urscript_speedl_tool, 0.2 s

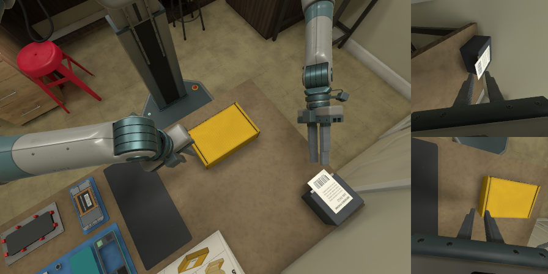R -90 567 155, 21 97 14, 82 -25 52, 25. L 327 612 146, 5 44 -90, 30 -87 -40, 30. Base. Camera 718, -5 93 35, 100 6 0

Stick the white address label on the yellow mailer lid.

speedl(in_tool([0.000, 0.000, 0.000, 0.00, 0.00, 0.00]), a=5) # right
rq_move(205) # right
speedl(in_tool([-0.001, -0.005, 0.095, 0.00, 0.00, 0.00]), a=5) # left
rq_move(202) # left
set_base([0.000, 0.000, 0.00])
